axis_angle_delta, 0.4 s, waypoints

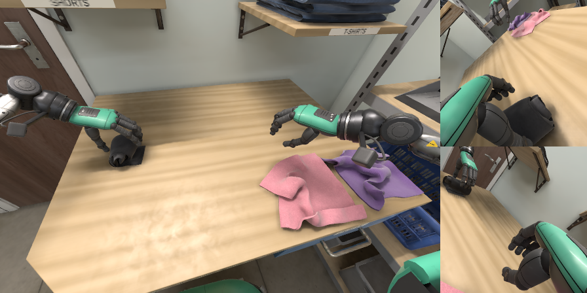R 456 -261 923, 35 26 -90, 72 54 44, 30, tips 15 24 124, 21 70 125, 4 69 125, -13 71 122, -28 72 109. L 568 186 853, -1 -21 -98, 5 98 -21, 88, tips 15 5 124, 21 -98 126, 4 -98 125, -13 -98 122, -28 -99 105. Base. Head -12 36. Camera 169 -18 1232, 66 -17 -73, -20 -98 4

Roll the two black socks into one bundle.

right position: 0.0 0.0 0.0; gripper: 3.1; thumb: 0.0 0.0 0.0; index: 0.0 -0.1 0.0; middle: 0.0 0.0 0.0; ring: 0.0 0.0 0.0; little: 0.0 0.0 0.0
left position: 0.0 -0.1 -2.3; rotation: 0.46 -0.46 -0.76 0.2; gripper: 8.7; thumb: 0.0 0.0 0.0; index: 0.0 0.0 0.0; middle: 0.0 0.0 0.0; ring: 0.0 0.0 0.0; little: 0.0 0.0 0.0
base: 0.0 0.0 0.0
